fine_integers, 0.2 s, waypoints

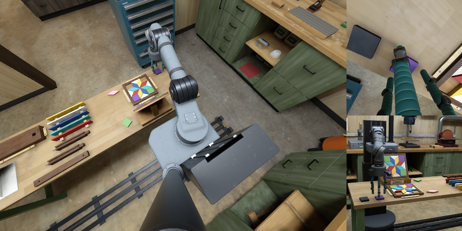R 697 -139 37, 0 0 -100, -98 20 0, 78. Base. Camera -12 140 839, 31 -19 -93, -52 -85 0
69654,-13870,3687,-19811,24373,75,7783,0,0,0

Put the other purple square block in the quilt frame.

69691,-13826,3728,-19810,24365,14,7785,1,4,0
